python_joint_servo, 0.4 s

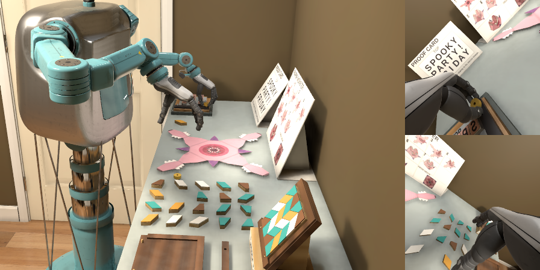R joints 88 54 -84 137 50 -88 82, 419 -181 257, 0 0 -100, 100 0 0, 96, tips 15 -12 123, 21 106 124, 4 106 125. L joints -32 43 42 93 66 -52 -21, 284 607 55, -1 0 -100, -99 -17 1, 18, tips 16 -31 124, 24 -62 125, 6 -64 125. Torso joints 363. Base. Camera 814 -1369 733, -25 89 -38, 96 27 3
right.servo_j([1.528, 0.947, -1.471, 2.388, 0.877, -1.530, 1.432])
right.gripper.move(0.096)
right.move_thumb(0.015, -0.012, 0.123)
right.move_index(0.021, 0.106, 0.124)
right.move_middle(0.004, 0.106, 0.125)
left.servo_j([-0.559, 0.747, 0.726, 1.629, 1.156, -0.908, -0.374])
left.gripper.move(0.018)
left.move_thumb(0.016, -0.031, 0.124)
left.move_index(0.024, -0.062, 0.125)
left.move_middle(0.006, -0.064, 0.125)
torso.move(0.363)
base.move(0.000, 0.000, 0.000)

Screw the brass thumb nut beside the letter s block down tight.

right.servo_j([1.530, 0.947, -1.471, 2.388, 0.878, -1.532, 1.432])
left.servo_j([-0.549, 0.811, 0.715, 1.514, 1.402, -0.953, -0.736])
left.gripper.move(0.021)
left.move_thumb(0.016, -0.029, 0.124)
left.move_index(0.024, -0.064, 0.125)
left.move_middle(0.006, -0.066, 0.125)
